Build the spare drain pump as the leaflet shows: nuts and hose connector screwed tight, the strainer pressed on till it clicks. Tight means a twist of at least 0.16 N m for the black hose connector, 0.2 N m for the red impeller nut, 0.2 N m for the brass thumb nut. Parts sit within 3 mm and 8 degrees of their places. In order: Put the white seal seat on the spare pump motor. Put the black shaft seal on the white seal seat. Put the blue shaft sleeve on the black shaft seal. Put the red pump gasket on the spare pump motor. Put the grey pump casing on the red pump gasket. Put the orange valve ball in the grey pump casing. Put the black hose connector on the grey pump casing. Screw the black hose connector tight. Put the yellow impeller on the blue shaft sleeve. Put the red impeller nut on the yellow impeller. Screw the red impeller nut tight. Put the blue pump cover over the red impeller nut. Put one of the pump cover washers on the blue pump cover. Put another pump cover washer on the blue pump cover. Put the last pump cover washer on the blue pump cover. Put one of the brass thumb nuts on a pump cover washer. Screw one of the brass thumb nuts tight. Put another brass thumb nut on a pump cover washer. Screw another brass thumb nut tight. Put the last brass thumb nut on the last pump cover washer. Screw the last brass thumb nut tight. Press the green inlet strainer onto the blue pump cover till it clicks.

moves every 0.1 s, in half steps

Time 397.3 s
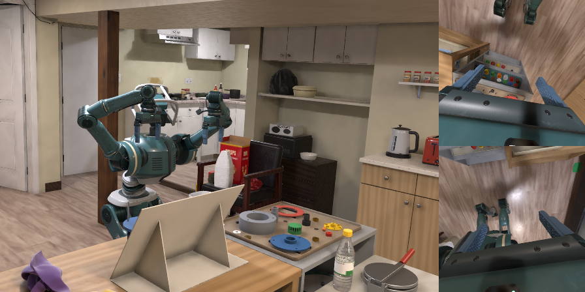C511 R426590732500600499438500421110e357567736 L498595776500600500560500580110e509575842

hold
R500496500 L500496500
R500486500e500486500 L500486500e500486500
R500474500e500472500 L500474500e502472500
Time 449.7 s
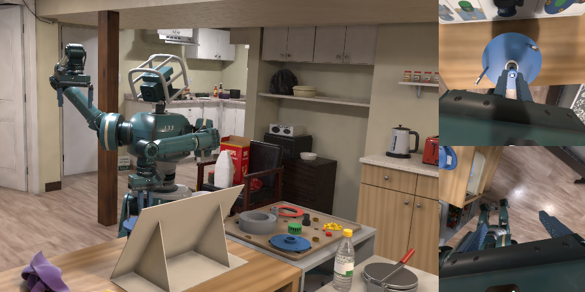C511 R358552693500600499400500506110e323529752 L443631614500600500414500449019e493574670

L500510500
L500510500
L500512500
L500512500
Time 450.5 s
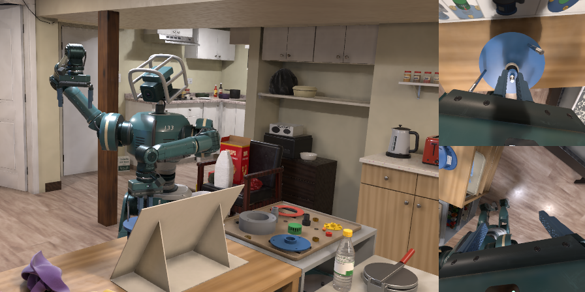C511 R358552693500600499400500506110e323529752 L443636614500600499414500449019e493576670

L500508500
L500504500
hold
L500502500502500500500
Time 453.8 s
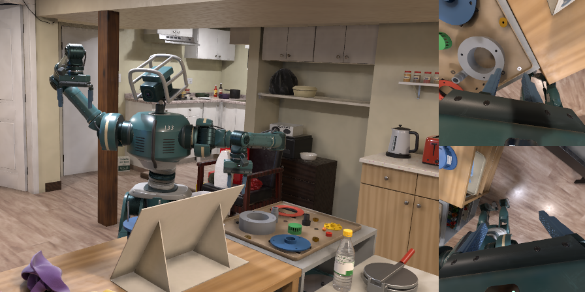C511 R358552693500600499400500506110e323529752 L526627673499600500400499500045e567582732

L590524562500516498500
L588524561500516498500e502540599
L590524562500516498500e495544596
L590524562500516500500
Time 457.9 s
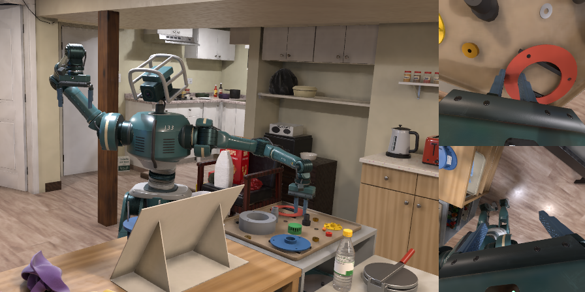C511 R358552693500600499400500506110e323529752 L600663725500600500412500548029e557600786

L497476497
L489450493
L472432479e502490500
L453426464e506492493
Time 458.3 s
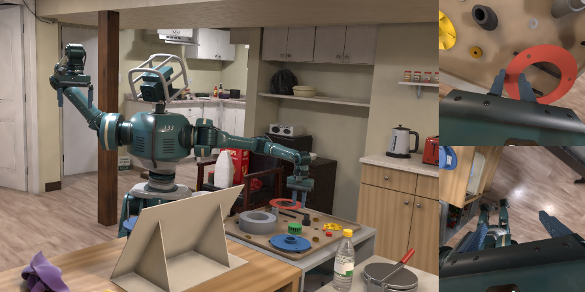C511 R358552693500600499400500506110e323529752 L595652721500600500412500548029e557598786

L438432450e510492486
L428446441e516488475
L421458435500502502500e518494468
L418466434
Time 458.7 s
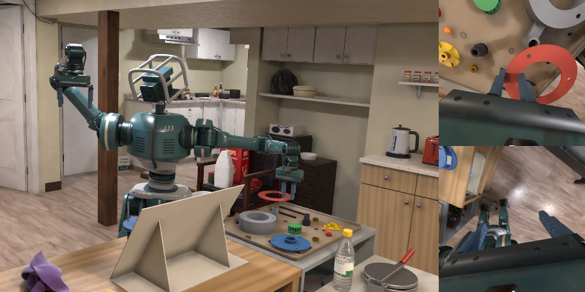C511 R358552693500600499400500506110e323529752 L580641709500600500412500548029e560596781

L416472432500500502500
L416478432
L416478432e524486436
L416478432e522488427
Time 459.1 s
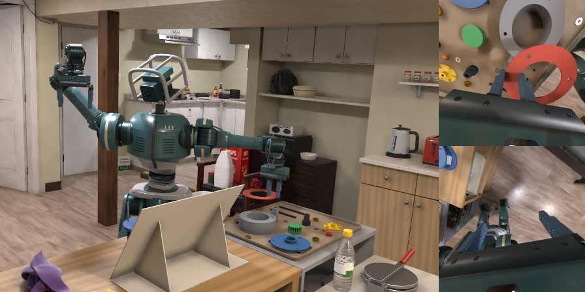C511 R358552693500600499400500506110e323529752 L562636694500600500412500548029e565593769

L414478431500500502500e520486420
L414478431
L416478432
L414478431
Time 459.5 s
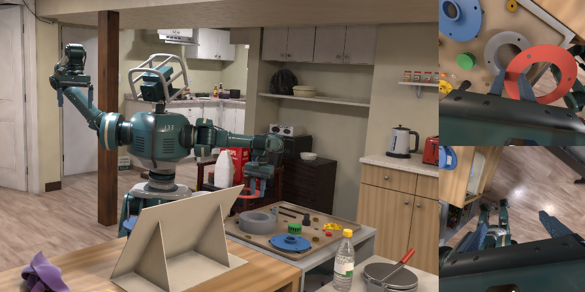C511 R358552693500600499400500506110e323529752 L544631679500600500412500548029e568589751

L417478430
L417478430
L416478432500500502500
L416478432
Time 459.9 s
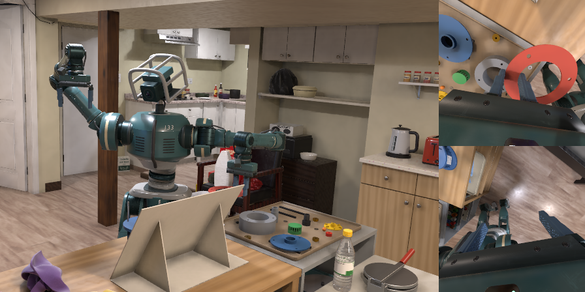C511 R358552693500600499400500506110e323529752 L526626663500600500412500548029e566582729

L416478432
L416478432
L416476432e451470409
L418478432e441466413
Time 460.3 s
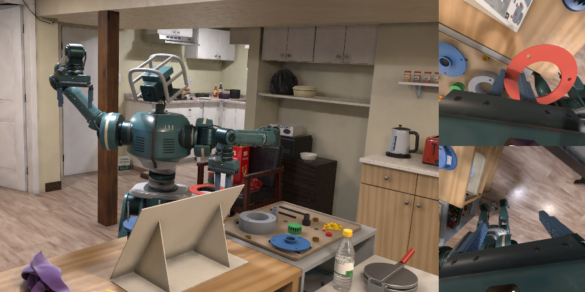C511 R358552693500600499400500506110e323529752 L508621648500600500412500548029e557575708

L419478430
L417478430
L416476432
L416478432
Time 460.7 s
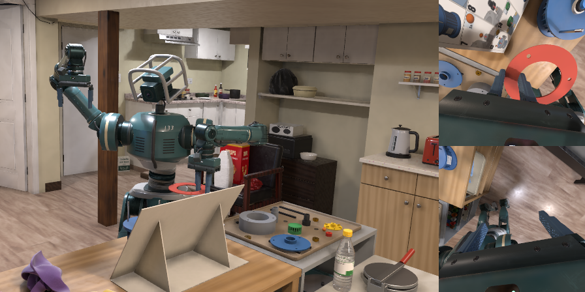C511 R358552693500600499400500506110e323529752 L490616634500600500412500548029e542570690

L417478430
L417478430
L417480430
L419482430
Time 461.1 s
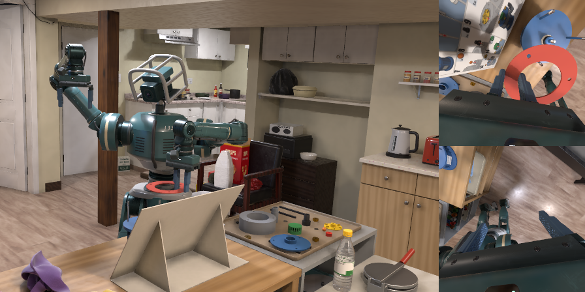C511 R358552693500600499400500506110e323529752 L471612618500600500412500548029e521567678

L422486433
L429494439
L446506453
L467520469
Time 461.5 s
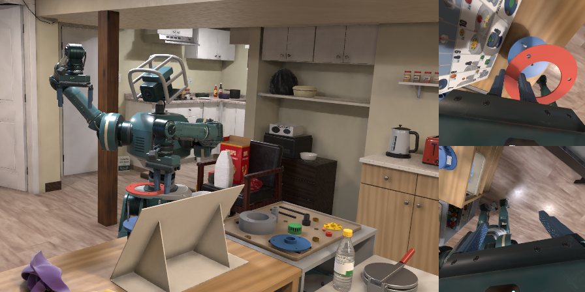C511 R358552693500600499400500506110e323529752 L457611607500600500412500548029e496568672

L488532483
L498538493
L502532499
L502522500
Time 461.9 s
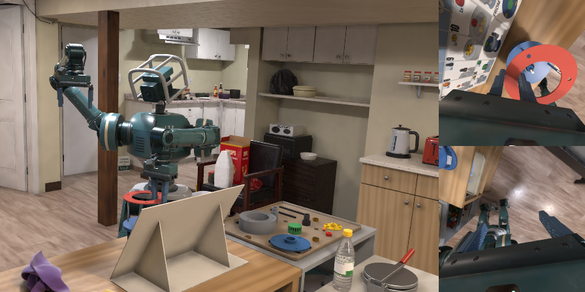C511 R358552693500600499400500506110e323529752 L457618606500600500412500548029e494571671

L500518502
L500516500
hold
L500502500
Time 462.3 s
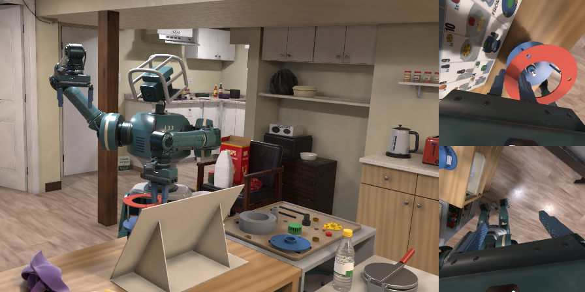C511 R358552693500600499400500506110e323529752 L456621606500600500412500548029e495573671

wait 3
L502502500
L504504499
L504508499500498500500
L502510500
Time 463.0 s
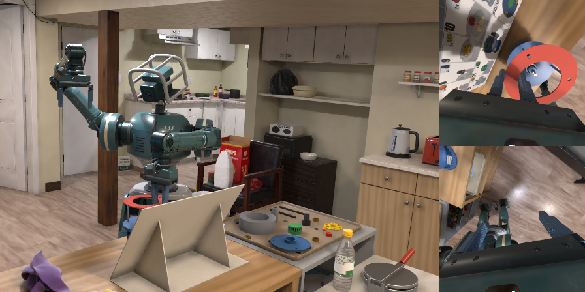C511 R358552693500600499400500506110e323529752 L457622606500600500412500547029e495573671

L500510500
L500508500
L498510500
L500510500
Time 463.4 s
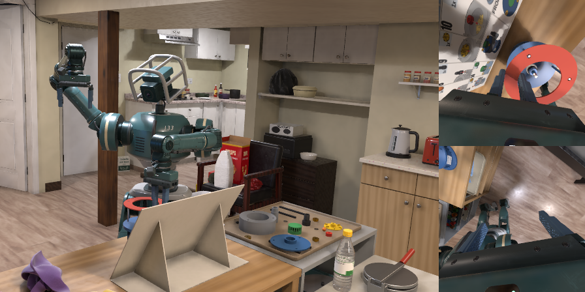C511 R358552693500600499400500506110e323529752 L457624606500600500412500547029e495574670

L500508500
hold
hold
hold
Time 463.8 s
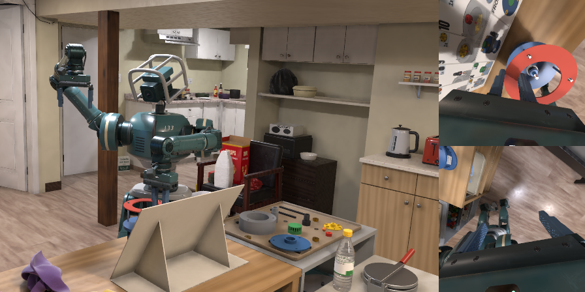C511 R358552693500600499400500506110e323529752 L457625606500600500412500547029e496575670

L500514500
L500528500
L500538500
L500538500
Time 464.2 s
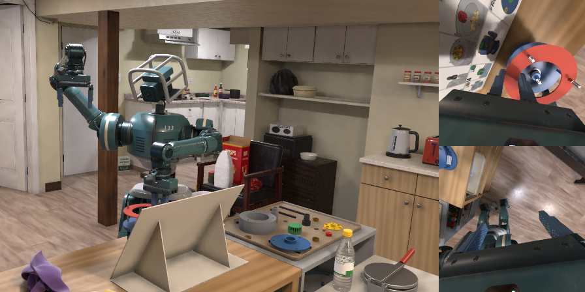C511 R358552693500600499400500506110e323529752 L457631606500600500412500547029e496577670

L500536500
L500536500
L500532500
L500524500
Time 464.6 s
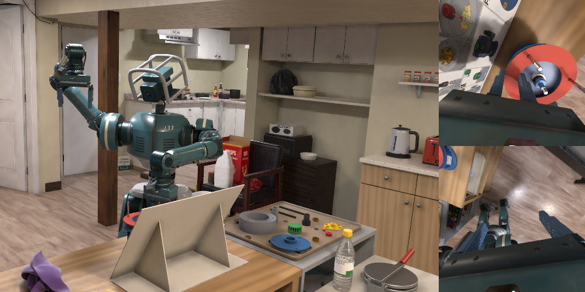C511 R358552693500600499400500506110e323529752 L457638606500600500412500547029e497581670

L500518500
L500514500
hold
hold
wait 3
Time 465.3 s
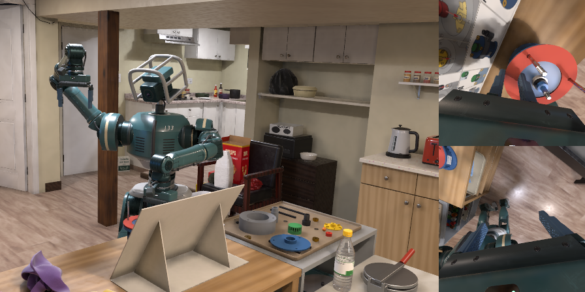C511 R358552693500600499400500506110e323529752 L457641606500600499412500547029e497582670

L500500500502500500515
hold
hold
hold
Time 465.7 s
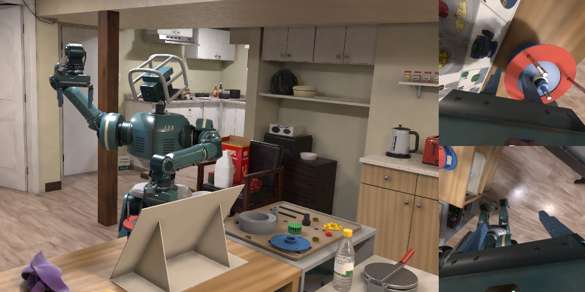C511 R358552693500600499400500506110e323529752 L457641606500600500412500547044e496582670

L500488502
L503466503
L519450513
L543448527
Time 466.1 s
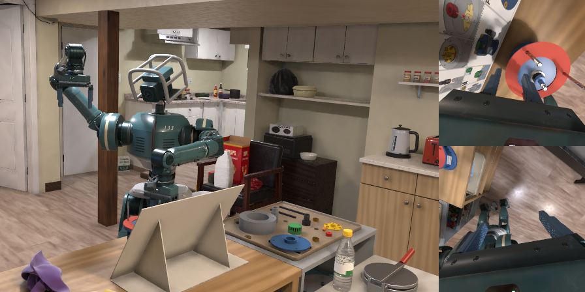C511 R358552693500600499400500506110e323529752 L458635607500600500412500547044e499579670

L566458541500496500500
L581474553500492500500e611474534
L590490560500492500500
L592502560502492500500
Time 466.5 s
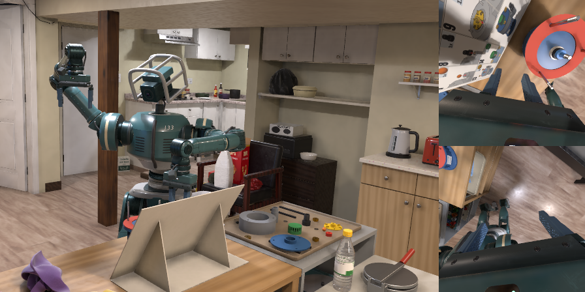C511 R358552693500600499400500506110e323529752 L475628618500600499410500543044e522574677

L590508560502494500500
L590510560502494500500
L592510560502494500500
L592512560502492500500
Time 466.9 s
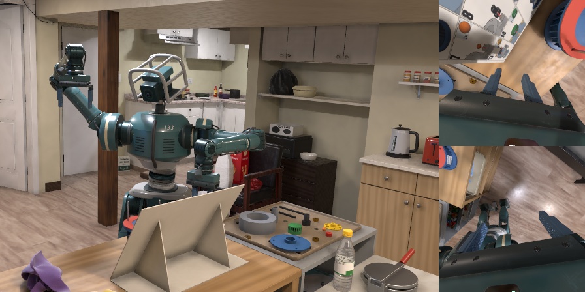C511 R358552693500600499400500506110e323529752 L494630630499600500408500539044e541575689

L592512560
L590510560500494500500
L590510560500492498500
L590510560502494499500
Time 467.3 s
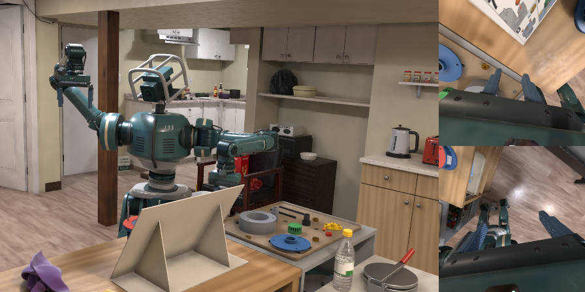C511 R358552693500600499400500506110e323529752 L514632643499600499406500534044e556578706

L591510558502494500500
L593510558500494500500
L590510560500494500500
L588510559502494500500
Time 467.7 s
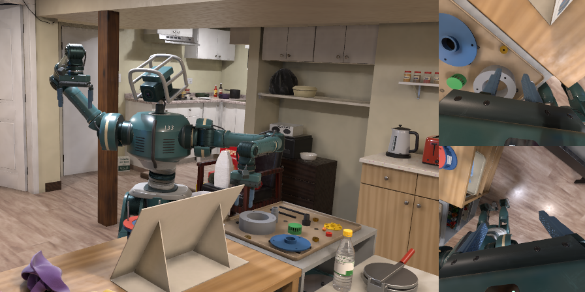C511 R358552693500600499400500506110e323529752 L533635656499600500405499530044e565582725

L591512558502494499500
L591512558500492498500
L585516554500492500500
L578522550500494500500
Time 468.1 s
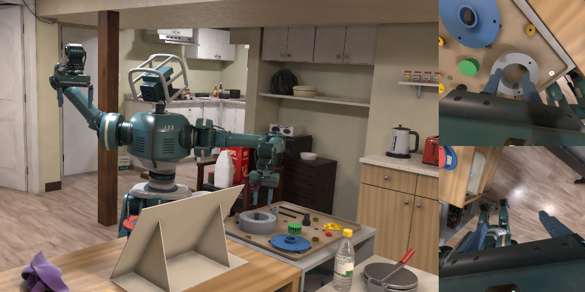C511 R358552693500600499400500506110e323529752 L552637669499600500403499525044e568586742

L560528540e499514547
L537534524500498498500e497514530
L518538511
L505536503
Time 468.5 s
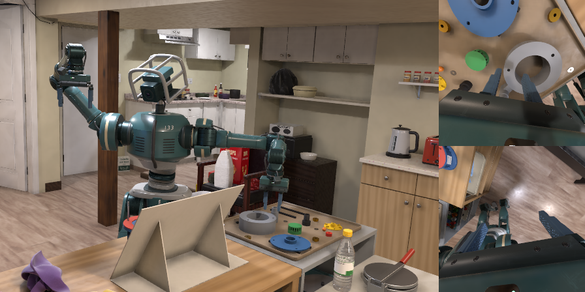C511 R358552693500600499400500506110e323529752 L561644675499600500403499523044e568588749

L500532500
L500522498
L500512500
hold
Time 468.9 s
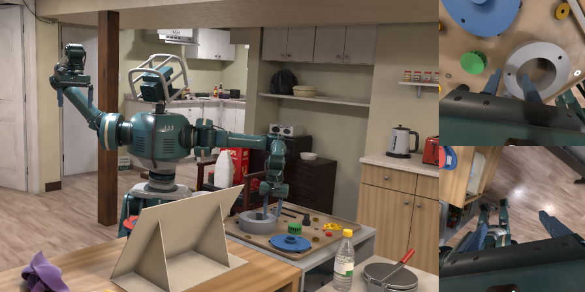C511 R358552693500600499400500506110e323529752 L562649675500600500403500523044e569588749

L500502500
hold
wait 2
L502512499
L507524498500498500500
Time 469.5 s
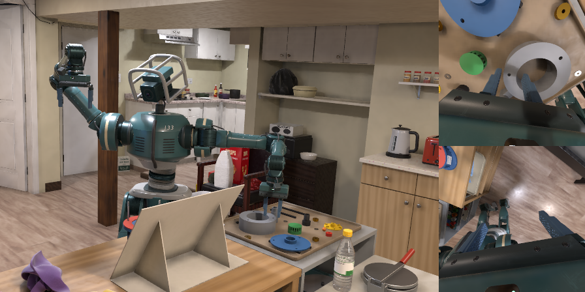C511 R358552693500600499400500506110e323529752 L562651675500600500403500523044e569588749

L506532500
L502534500
L498530500
L498524500
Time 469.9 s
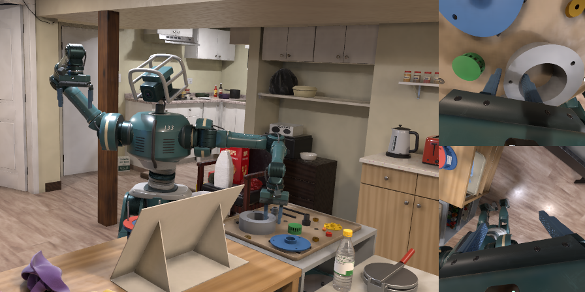C511 R358552693500600499400500506110e323529752 L563658675500600500403500523044e569588748

L500516500
L500512500
hold
L500502500
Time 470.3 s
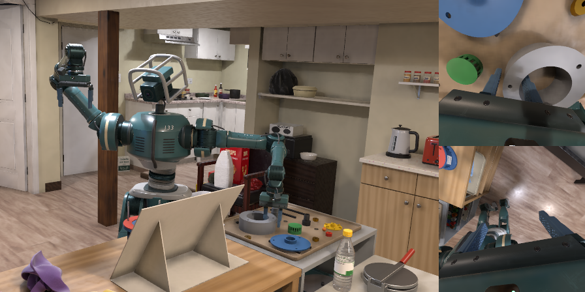C511 R358552693500600499400500506110e323529752 L562660675500600500403500523044e569587747

hold
L500500500500500500472
hold
hold
hold
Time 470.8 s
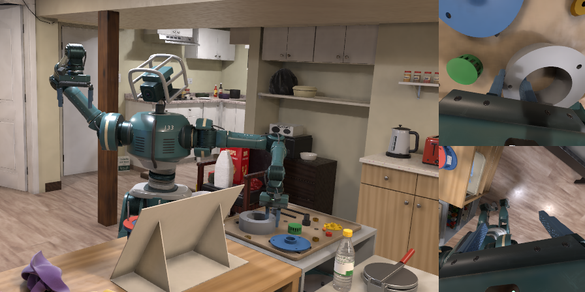C511 R358552693500600499400500506110e323529752 L562660675500600500403500523029e569587747

hold
hold
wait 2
L495476497
L485452494
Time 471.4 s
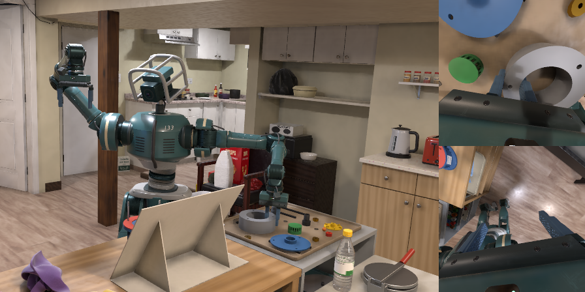C511 R358552693500600499400500506110e323529752 L562657674500600500403500523029e569587747

L468438486500506500500
L455438483502514500500
L453450480501524502500
L461466482500534502500
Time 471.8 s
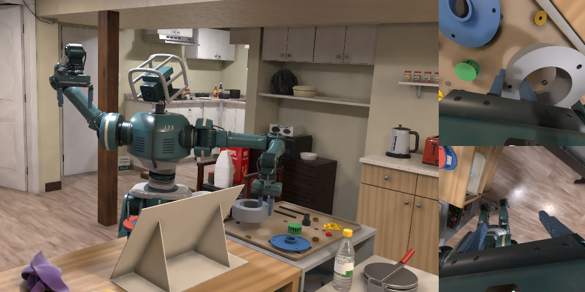C511 R358552693500600499400500506110e323529752 L553646670500600500407500536029e569587744

L461474484500538500500
L456476485502538500500
L451476480501538502500
L451478480501538502500
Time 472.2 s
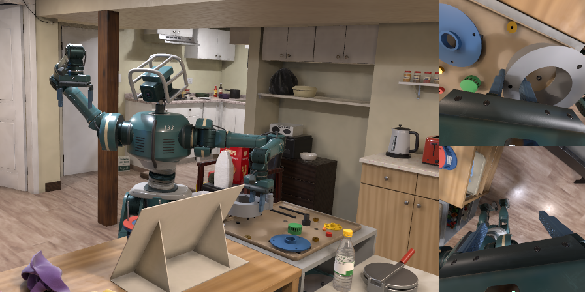C511 R358552693500600499400500506110e323529752 L544642666500600500421500561029e568585738

L448478479500538502500
L444478478500538502500
L442478477502538500500
L442478475502538500500e485482451
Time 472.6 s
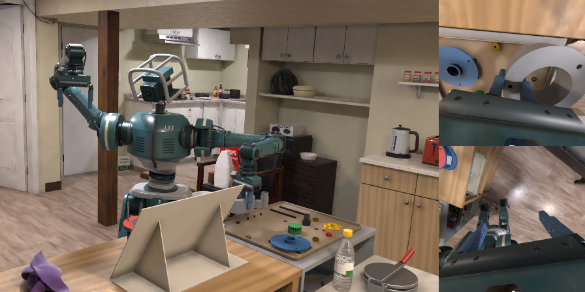C511 R358552693500600499400500506110e323529752 L532637661500600500441500581029e567584729

L442478475502540500500
L444478476501538502500
L442478477501538502500
L442478477500538500500
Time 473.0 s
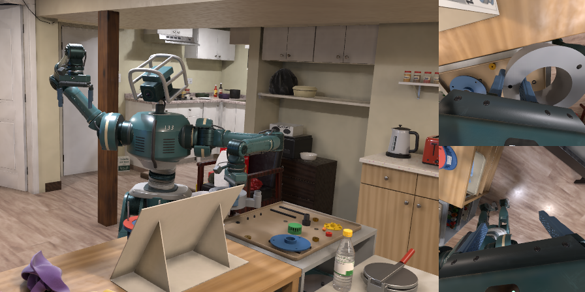C511 R358552693500600499400500506110e323529752 L520633656499600501467499595029e563580719

L442478475500538500500
L442478475502538500500
L442478475502538500500e473482452
L442478477500540500500e467478451
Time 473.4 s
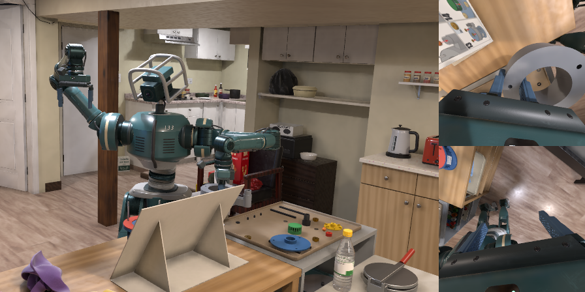C511 R358552693500600499400500506110e323529752 L507629650500600501496499600029e557577708

L444476476500540500500
L444478476500538500500
L442478475500538500500
L442478477502538499500
